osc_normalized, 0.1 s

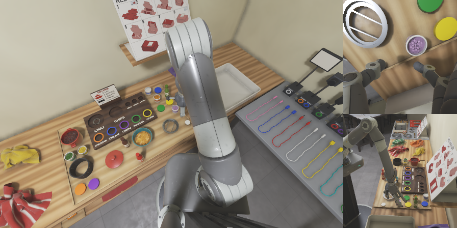R 533 109 94, 0 0 -100, 100 7 0, 63, tips 0 -44 176, 30 123 159, 0 42 178, -30 123 159. Base. Camera 7 159 922, 51 2 -86, 4 -100 0

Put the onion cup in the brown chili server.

[0.050, 0.054, 0.013, 0.000, 0.000, 0.000, 0.18, 0.000, 0.000, 0.000, 0.000, 0.000, 0.000, 0.000, 0.000, 0.000, 0.000, 0.000, 0.000, 0.000, 0.000, 0.000]
